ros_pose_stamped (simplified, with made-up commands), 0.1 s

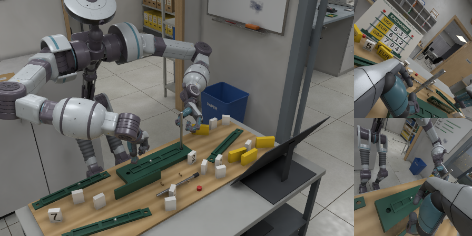R 689 -119 134, 1 0 -100, -57 82 -1, 12, tips 24 35 134, 26 79 135, 8 54 93. L 618 166 130, 24 -91 -33, -95 -29 11, 8, tips 24 -38 133, 26 -79 135, 9 -54 92. Base. Camera 1683 -665 988, -69 52 -51, 60 80 0
right_pose: {position: {x: 0.6888, y: -0.1187, z: 0.1335}, orientation: {x: -0.300, y: 0.954, z: -0.004, w: 0.006}}
right_gripper: {position: 0.0119}
right_thumb: {thumb_x: 0.0240, thumb_y: 0.0345, thumb_z: 0.1337}
right_index: {index_x: 0.0260, index_y: 0.0793, index_z: 0.1353}
right_middle: {middle_x: 0.0085, middle_y: 0.0543, middle_z: 0.0931}
left_pose: {position: {x: 0.6182, y: 0.1664, z: 0.1302}, orientation: {x: 0.673, y: -0.460, z: 0.436, w: 0.381}}
left_gripper: {position: 0.0082}
left_thumb: {thumb_x: 0.0241, thumb_y: -0.0379, thumb_z: 0.1327}
left_index: {index_x: 0.0261, index_y: -0.0788, index_z: 0.1349}
left_middle: {middle_x: 0.0086, middle_y: -0.0544, middle_z: 0.0924}
base: {forward: 0.0000, left: 0.0000, turn_left: 0.000}

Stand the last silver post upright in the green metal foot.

right_pose: {position: {x: 0.7029, y: -0.1065, z: 0.1283}, orientation: {x: -0.345, y: 0.938, z: -0.009, w: 0.006}}
right_gripper: {position: 0.0087}
right_thumb: {thumb_x: 0.0244, thumb_y: 0.0350, thumb_z: 0.1322}
right_index: {index_x: 0.0264, index_y: 0.0756, index_z: 0.1342}
right_middle: {middle_x: 0.0084, middle_y: 0.0543, middle_z: 0.0921}
left_pose: {position: {x: 0.6115, y: 0.1705, z: 0.1356}, orientation: {x: 0.677, y: -0.509, z: 0.383, w: 0.369}}
left_gripper: {position: 0.0085}
left_thumb: {thumb_x: 0.0242, thumb_y: -0.0378, thumb_z: 0.1328}
left_index: {index_x: 0.0259, index_y: -0.0794, index_z: 0.1349}
left_middle: {middle_x: 0.0086, middle_y: -0.0545, middle_z: 0.0926}
base: {forward: -0.0001, left: 0.0001, turn_left: 0.000}
